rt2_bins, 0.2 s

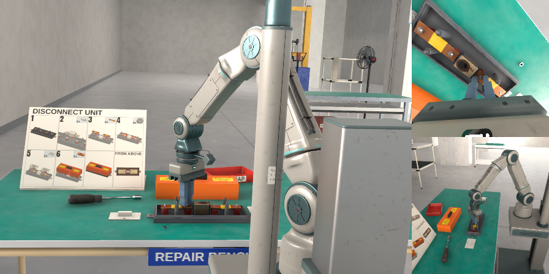R 442 255 898, 0 0 -100, -71 70 0, 13. Base. Camera -860 358 1339, 98 -12 -18, -11 -99 4

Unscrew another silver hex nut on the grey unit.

0 129 127 128 129 128 90 225 128 128 128
